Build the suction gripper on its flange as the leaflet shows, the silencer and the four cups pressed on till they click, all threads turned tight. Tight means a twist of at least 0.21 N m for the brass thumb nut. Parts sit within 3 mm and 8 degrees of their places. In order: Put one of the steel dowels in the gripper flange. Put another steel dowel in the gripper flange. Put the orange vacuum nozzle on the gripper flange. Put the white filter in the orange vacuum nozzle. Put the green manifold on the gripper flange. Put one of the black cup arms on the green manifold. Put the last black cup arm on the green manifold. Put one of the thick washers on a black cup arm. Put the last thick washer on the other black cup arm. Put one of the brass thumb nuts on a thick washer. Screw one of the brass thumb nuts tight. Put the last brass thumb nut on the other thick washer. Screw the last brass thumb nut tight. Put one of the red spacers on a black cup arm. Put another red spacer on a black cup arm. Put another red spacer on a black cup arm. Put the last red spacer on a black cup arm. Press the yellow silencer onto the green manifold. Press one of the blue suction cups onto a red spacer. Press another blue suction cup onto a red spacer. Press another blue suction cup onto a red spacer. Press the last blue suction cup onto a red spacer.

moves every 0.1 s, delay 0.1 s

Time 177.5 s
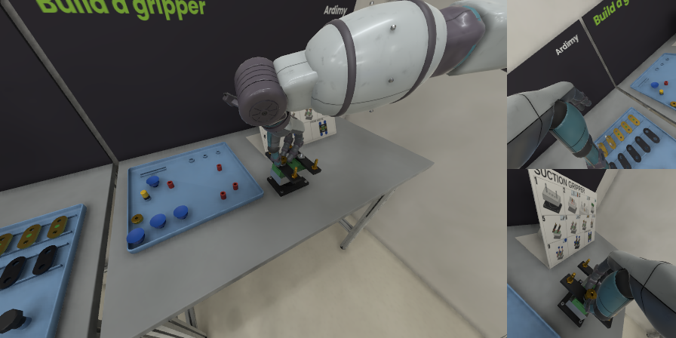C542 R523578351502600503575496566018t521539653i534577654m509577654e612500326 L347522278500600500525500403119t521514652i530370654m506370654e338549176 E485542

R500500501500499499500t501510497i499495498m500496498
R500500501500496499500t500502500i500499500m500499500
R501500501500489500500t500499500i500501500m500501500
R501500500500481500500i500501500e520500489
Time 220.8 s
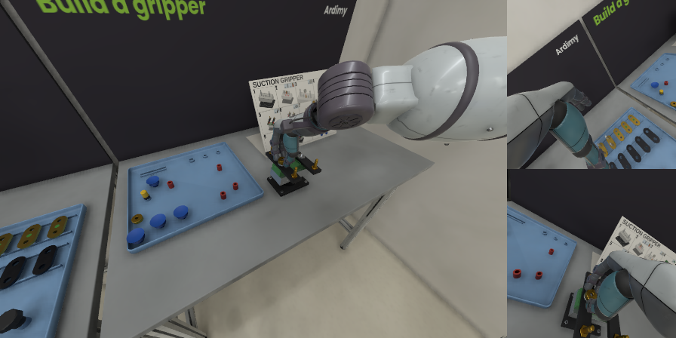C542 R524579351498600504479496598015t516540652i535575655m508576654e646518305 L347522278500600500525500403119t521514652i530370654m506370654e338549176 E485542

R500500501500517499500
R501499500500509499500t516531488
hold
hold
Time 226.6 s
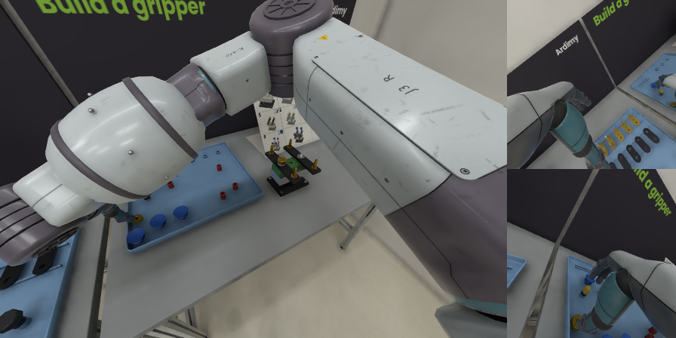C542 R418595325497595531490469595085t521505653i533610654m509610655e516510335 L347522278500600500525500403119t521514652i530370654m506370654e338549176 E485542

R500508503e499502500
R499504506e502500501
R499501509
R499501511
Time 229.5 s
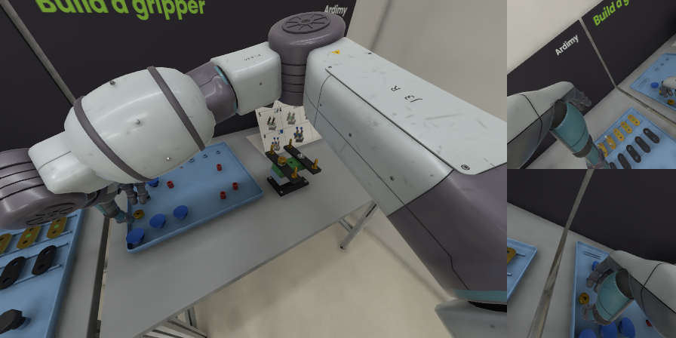C542 R420598319499600504489496599033t522528653i533582654m509582654e523515338 L347522278500600500525500403119t521514652i530370654m506370654e338549176 E485542

Ri500501500m500501500
Rt500510498i500496499m500496498
Rt500501500i500501500m500501500
hold
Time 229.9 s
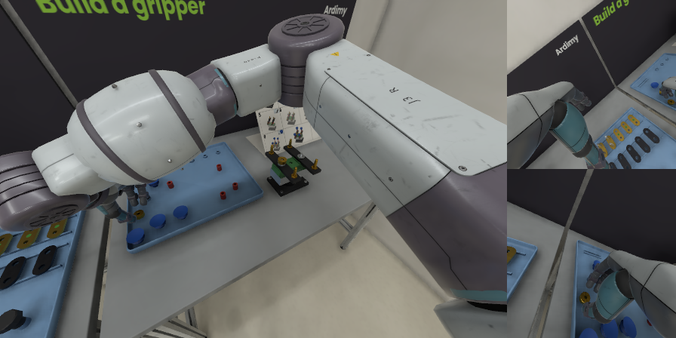C542 R420598319499600504489496599026t522535652i533581654m509581653e523515338 L347522278500600500525500403119t521514652i530370654m506370654e338549176 E485542

Ri500503501m500503501
hold
hold
R498504501
R496509501
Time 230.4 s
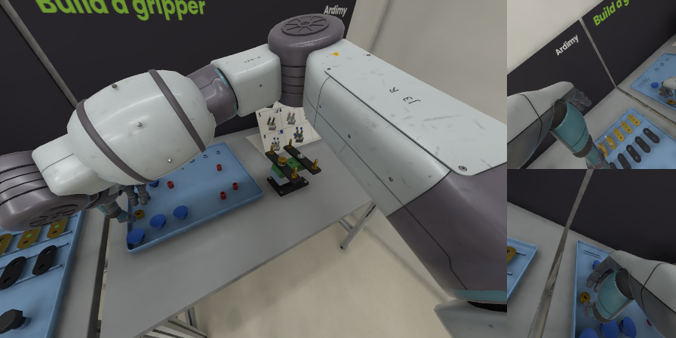C542 R419598319499600504489495599032t521532653i533584655m509584654e523515338 L347522278500600500525500403119t521514652i530370654m506370654e338549176 E485542

R497512500
R499512500
R500509500
R500506500
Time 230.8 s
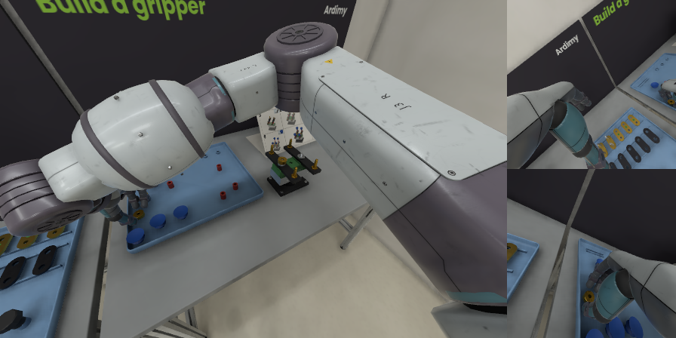C542 R419603319500600504489496599032t521532653i533584655m509584654e522519338 L347522278500600500525500403119t521514652i530370654m506370654e338549176 E485542

hold
hold
Rt500502500i500498500m500499500
Rt500505500i500495500m500495500
hold
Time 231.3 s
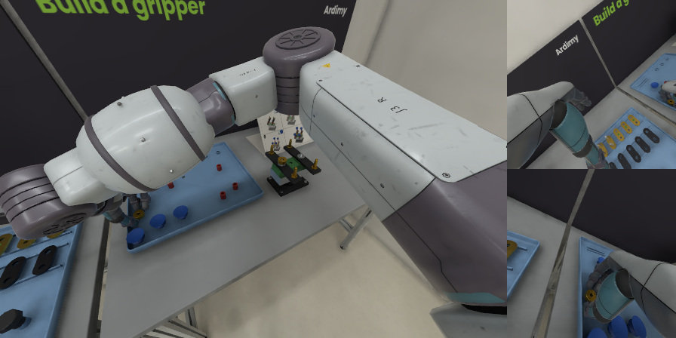C542 R419604319499600504489496599030t521532653i533583655m509584654e521519338 L347522278500600500525500403119t521514652i530370654m506370654e338549176 E485542

Rt500505500i500495500m500495500
Rt500504500i500495500m500495500
Rt500504500i500495500m500495500
Rt500502499i500499499m500499499
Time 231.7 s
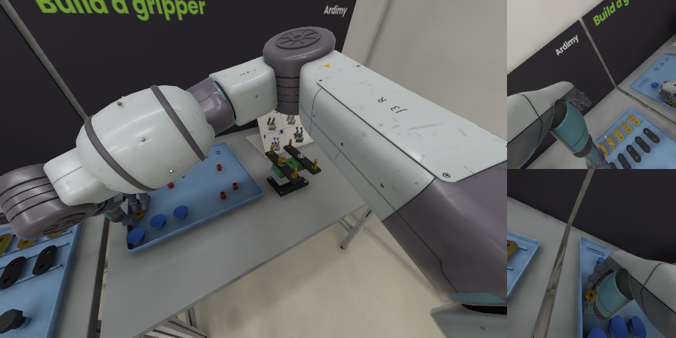C542 R418604319499600504489496599021t521536654i534577655m509578655e521519338 L347522278500600500525500403119t521514652i530370654m506370654e338549176 E485542

Rt501508498i499497499m500498499
Rt501513496i499495498m500496497
Rt501515496i499494498m500495498
R500499500i499493498m499493498
R501492501500499500500
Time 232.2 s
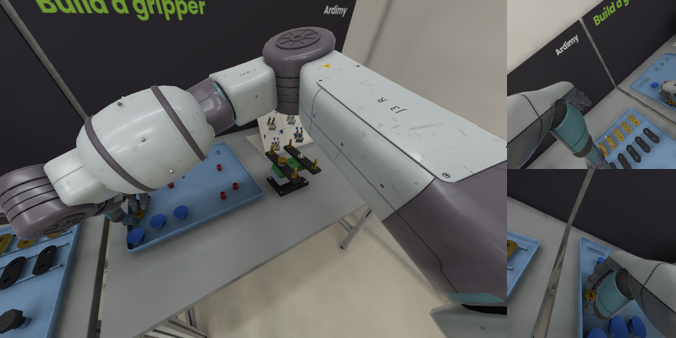C542 R419604319499600504489496599019t521538653i534577654m509577654e521519338 L347522278500600500525500403119t521514652i530370654m506370654e338549176 E485542

R504484502500498500500e508487500
R514479504500495500500e522483503
R526477507500491500500e539481506
R538478512500487500500e556484508
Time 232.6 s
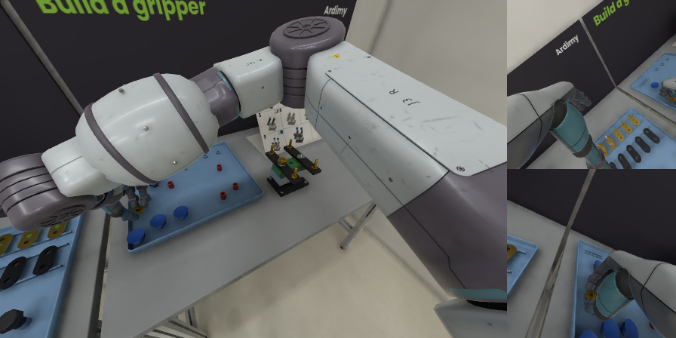C542 R423597321499600505484495599018t521538653i534577654m508577655e531513340 L347522278500600500525500403119t521514652i530370654m506370654e338549176 E485542

R545479515500484500500e570487508
R549483517499482500500e579492505
R550485517499482500500e580493499
R550487517500482500500e582495494
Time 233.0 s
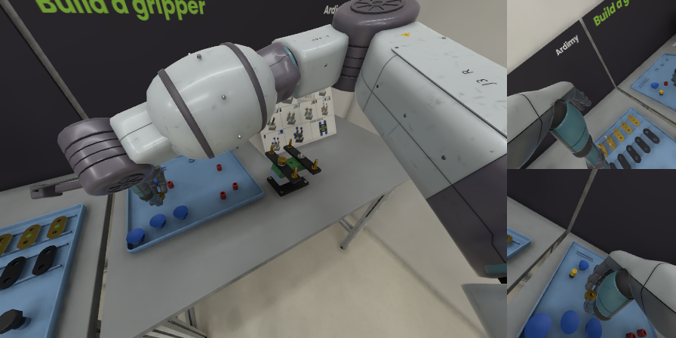C542 R441589327498600504461495592018t521538653i533577654m508577655e562508342 L347522278500600500525500403119t521514652i530370654m506370654e338549176 E485542

R550487516500482500500e583500489
R550488516499482500500e581503483
R550488517499482500500e580505478
R550487518499481500500e577505472
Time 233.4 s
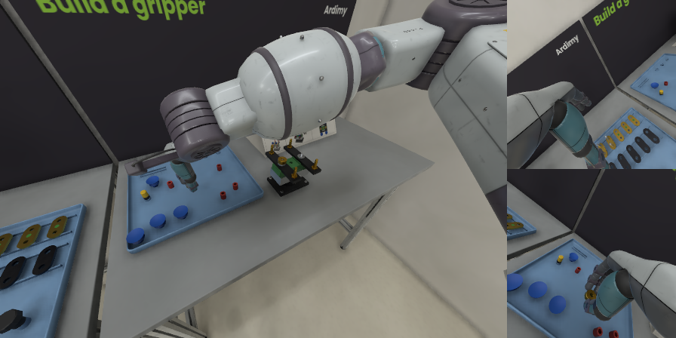C542 R463583334497600504437495578018t521538653i533577654m508577655e597508335 L347522278500600500525500403119t521514652i530370654m506370654e338549176 E485542

R550487518499482500500e574506468
R550487517500482500500e566510466
R550487517500482500500e562511464
R550488518499482500500e554512464
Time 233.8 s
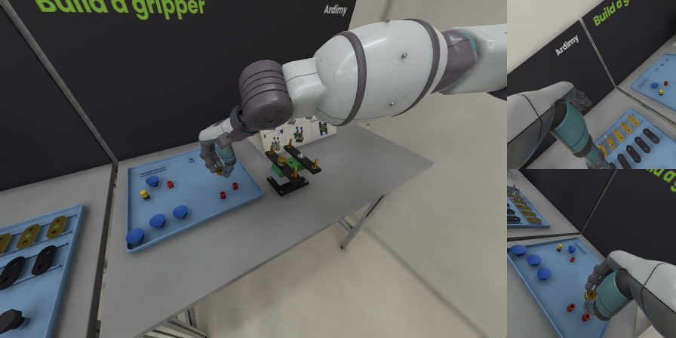C542 R484578341496600504418495558018t521538653i533577654m508577655e626512321 L347522278500600500525500403119t521514652i530370654m506370654e338549176 E485542

R550488518499482500500e546513465
R550487518499482499500
R550488518499482499500
R550488518499482500500
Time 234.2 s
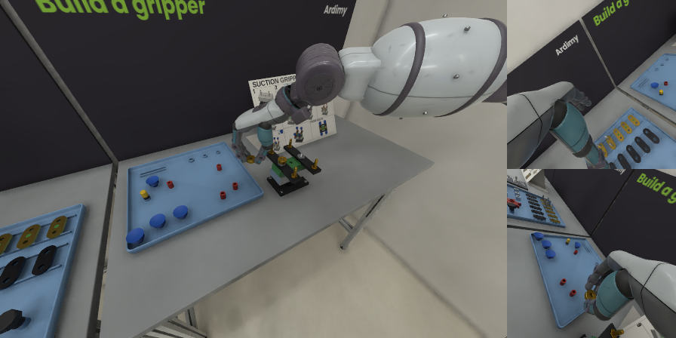C542 R505572348496600503406495534018t521538653i533577654m508577655e644519307 L347522278500600500525500403119t521514652i530370654m506370654e338549176 E485542

R550489518499482499500e522512478
R548491518499482499500e516509483
R545494517499483499500e511509488
R540499514499485499500e507509492
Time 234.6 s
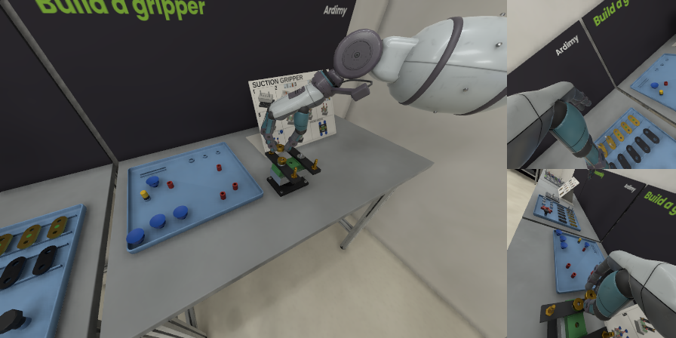C542 R526569356495600501400494507018t521538653i533577654m508577655e652525298 L347522278500600500525500403119t521514652i530370654m506370654e338550176 E485542

R534502512499487499500e505504494
R525509509498491498500e502503498
R516513506499494498500e501506500
R508514503e500506501
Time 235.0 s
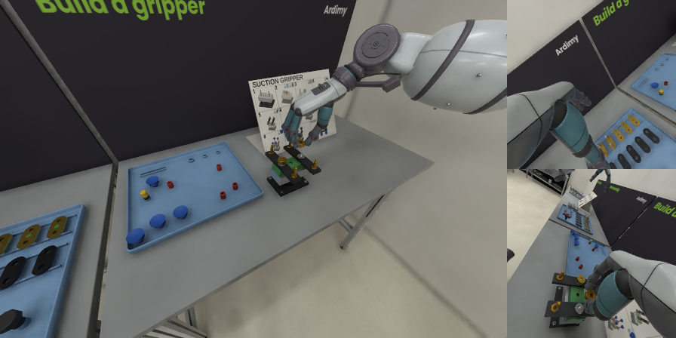C542 R539570360495600500401495491018t521538653i533577654m508577655e654527296 L347522278500600500525500403119t521514652i530370654m506370654e338549176 E485542

R502510501e500501500
R500506500
hold
hold
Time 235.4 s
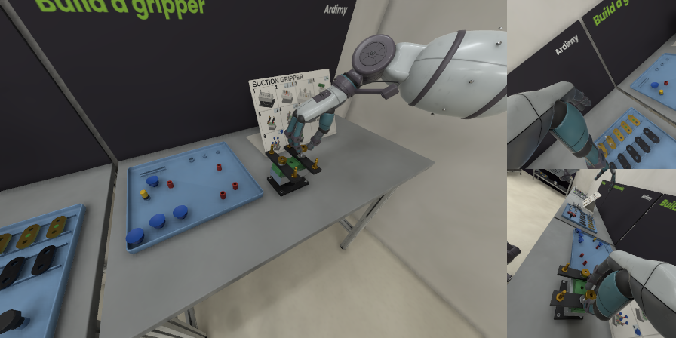C542 R541574360496600500401496489018t521538653i533577654m508577655e654527296 L347521278500600500525500403119t521514652i530370654m506370654e338548176 E485542

hold
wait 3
R500502500499500500500
R500504500
R500506500
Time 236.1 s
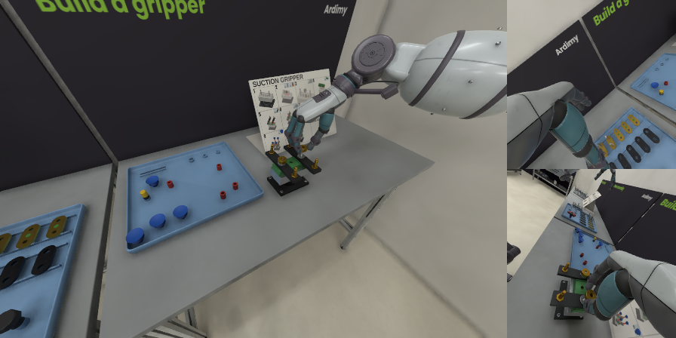C542 R541574360496600499401496489018t521538653i533577654m508577655e654527296 L347521278500600500525500403119t521514652i530370654m506370654e338549176 E485542

R500506500
R500506500
R500505500
R500503500
